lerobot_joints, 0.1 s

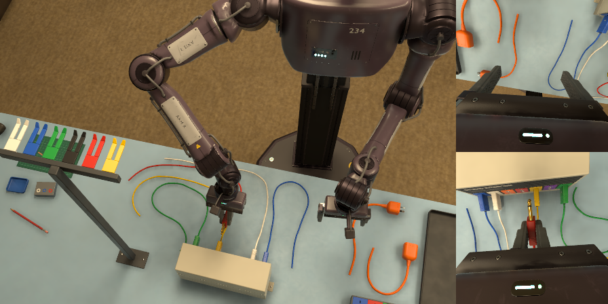R joints 57 60 -98 101 -38 -35 124, 453 -277 155, 34 -4 -94, -13 -99 0, 13. L joints 4 -2 -24 98 0 -103 24, 438 63 222, 0 0 -100, 0 -100 0, 110. Torso joints 929. Base. Camera 952 -91 1659, -43 -12 -89, -13 99 -7
{"right_j1.pos": 56.6, "right_j2.pos": 59.5, "right_j3.pos": -97.7, "right_j4.pos": 100.8, "right_j5.pos": -37.9, "right_j6.pos": -35.1, "right_j7.pos": 124.2, "right_grip.pos": 12, "left_j1.pos": 4.2, "left_j2.pos": -1.8, "left_j3.pos": -23.7, "left_j4.pos": 98.1, "left_j5.pos": 0.0, "left_j6.pos": -102.6, "left_j7.pos": 23.8, "left_grip.pos": 100, "t1.pos": 929.3, "forward.pos": 0.0, "left.pos": 0.0, "turn_left.pos": 0.0}

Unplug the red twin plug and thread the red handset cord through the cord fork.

{"right_j1.pos": 57.4, "right_j2.pos": 70.3, "right_j3.pos": -97.1, "right_j4.pos": 113.0, "right_j5.pos": -31.7, "right_j6.pos": -40.4, "right_j7.pos": 119.2, "right_grip.pos": 0, "left_j1.pos": 4.2, "left_j2.pos": -1.8, "left_j3.pos": -23.7, "left_j4.pos": 98.1, "left_j5.pos": 0.0, "left_j6.pos": -102.6, "left_j7.pos": 23.7, "left_grip.pos": 100, "t1.pos": 929.3, "forward.pos": -0.1, "left.pos": 0.1, "turn_left.pos": 0.0}
